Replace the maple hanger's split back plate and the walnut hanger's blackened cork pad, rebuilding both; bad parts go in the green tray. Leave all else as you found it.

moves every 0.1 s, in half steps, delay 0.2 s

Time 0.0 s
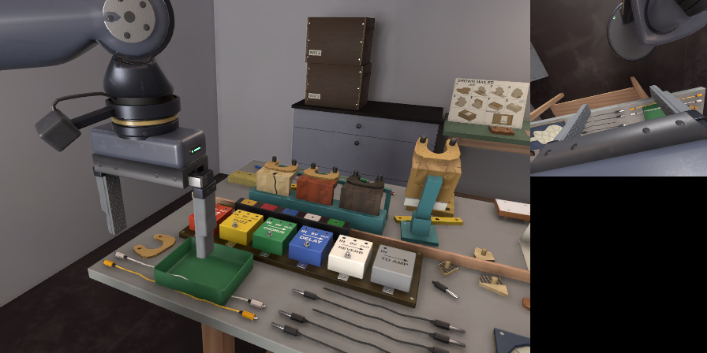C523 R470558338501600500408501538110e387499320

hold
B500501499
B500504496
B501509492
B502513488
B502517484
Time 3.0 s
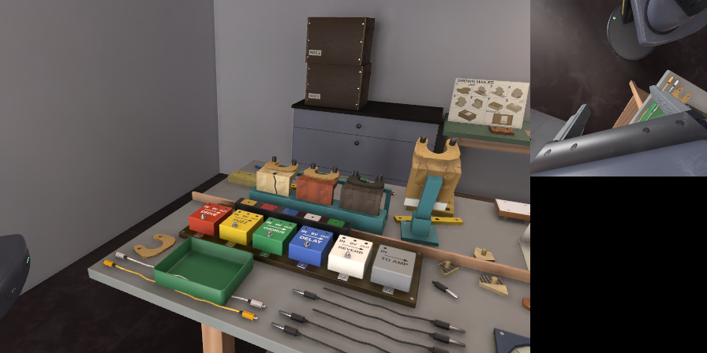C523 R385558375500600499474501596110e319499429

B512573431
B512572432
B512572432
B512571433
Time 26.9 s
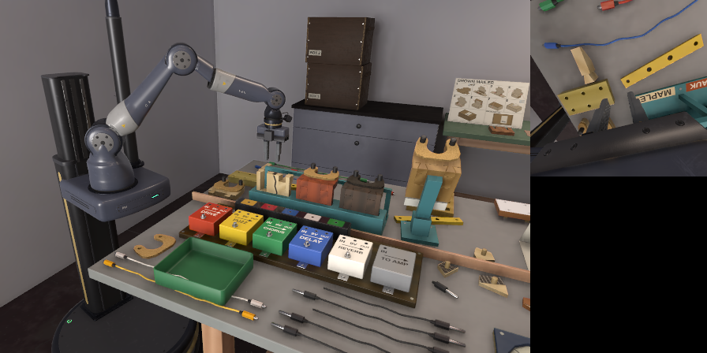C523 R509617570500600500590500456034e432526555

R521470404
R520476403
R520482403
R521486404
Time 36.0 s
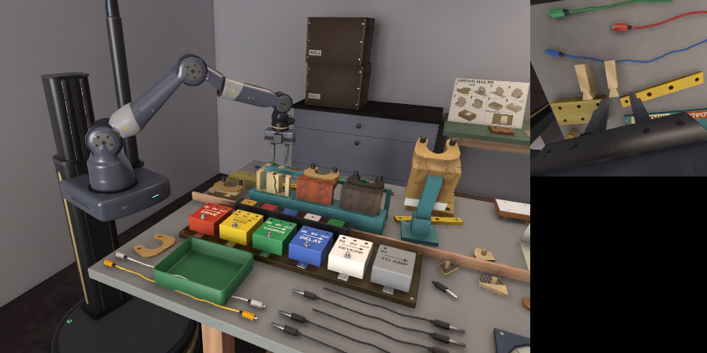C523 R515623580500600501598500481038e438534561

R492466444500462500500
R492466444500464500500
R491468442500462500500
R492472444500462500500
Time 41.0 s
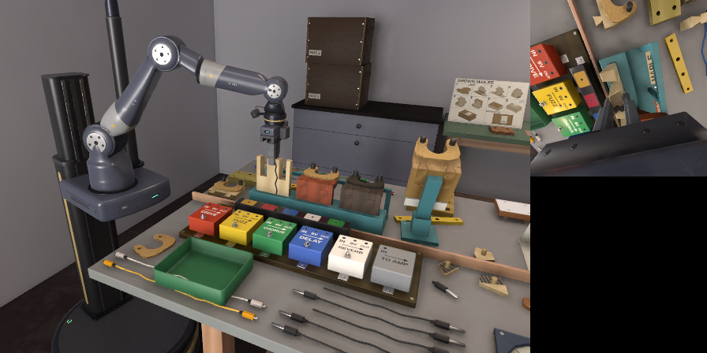C523 R508601523500600500544500590020e426520535

R482490460497474497500
R476498443494468496500
R475498432494466494500
R472496429494464496500
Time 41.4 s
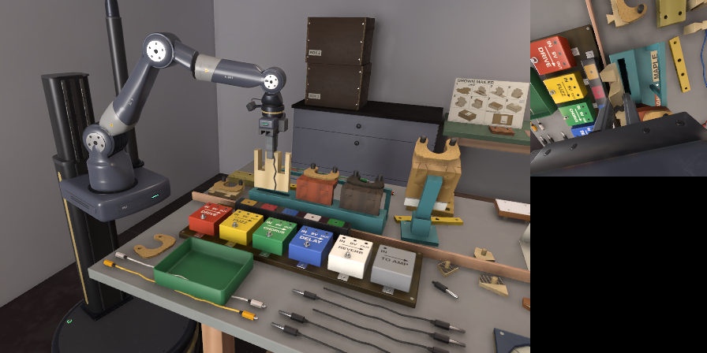C523 R506596517501600499534501594020e424519533

R472498429494464496500
R474498429494464496500
R473498427494464496500
R473498431494464496500
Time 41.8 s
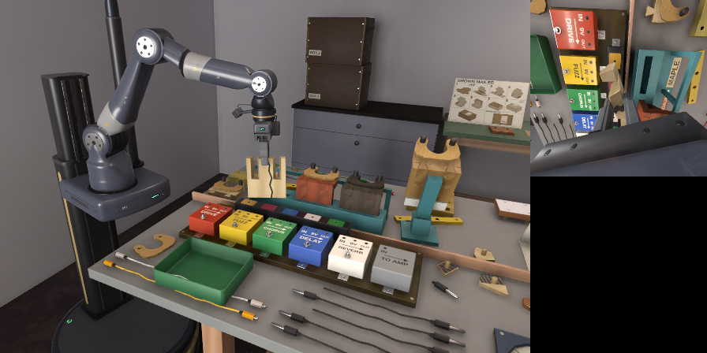C523 R501596502506600496508504600020e419516528

R472496429494464494500
R472496429494464494500
R475498431494464496500
R476498434494464496500
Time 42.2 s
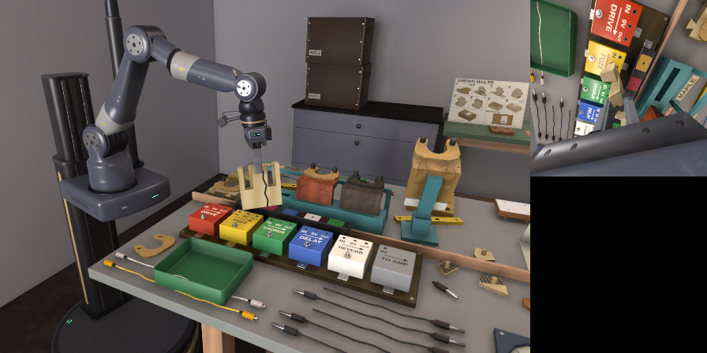C523 R495596486511599494481508598020e414514523

R477498438494464496500
R473500433492464496500
R472504423491466497500
R471504421490466495500
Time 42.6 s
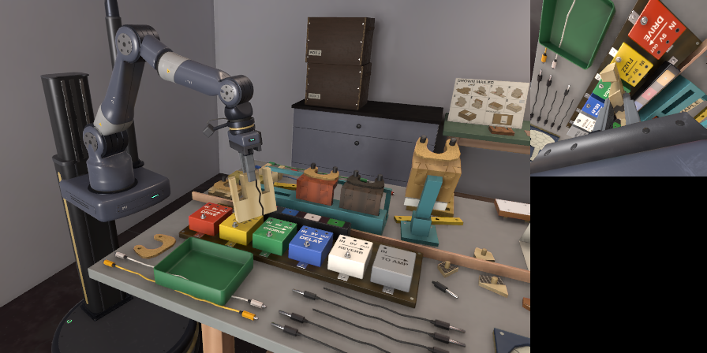C523 R489596470516598493452514587020e411514516

R474504429490464495500
R473504433491464497500
R476508434491464497500
R475514431488466496500
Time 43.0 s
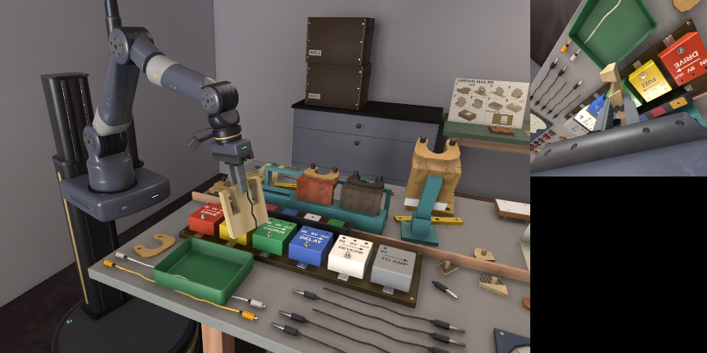C523 R484598455521597491434520573020e409515511

R474518429488468496500
R475520439489472498500
R480518452491476499500
R487512467494482500500
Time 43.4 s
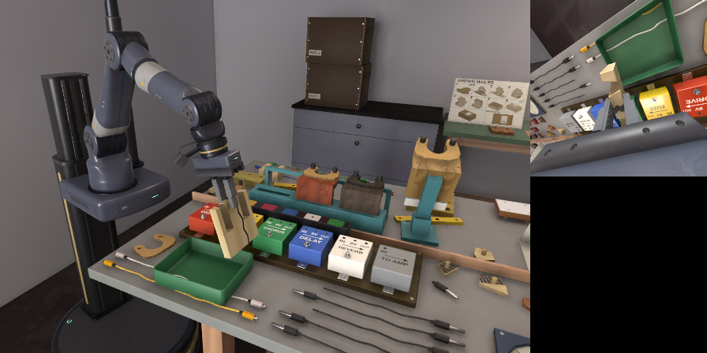C523 R479601439525596490418527551020e407519503

R491506480496490499500
hold
hold
hold
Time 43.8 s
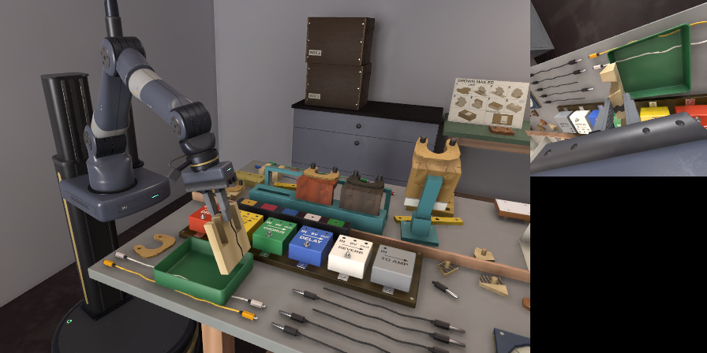C523 R476605431527596488412529538020e407521498

hold
hold
R499498503
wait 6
R492504496
R489514491
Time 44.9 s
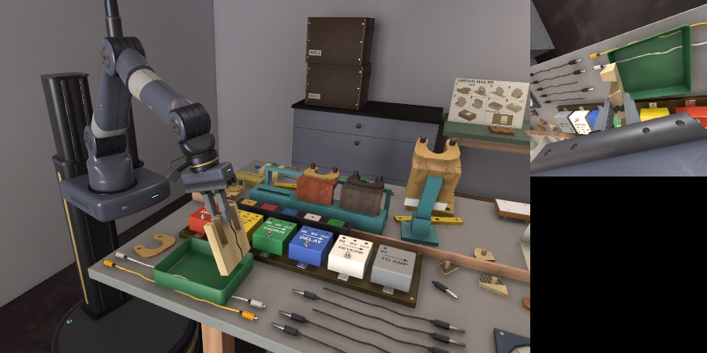C523 R476605431527596488412529538020e407521498

R489532491
R494544494
R497542497
R496534499
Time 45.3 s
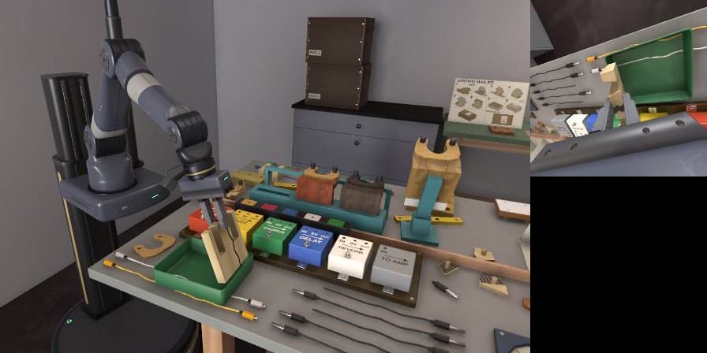C523 R475612429527596488412529538020e408523496

R496524501
R498516501502500499518
R497510503
R491506505500500500528
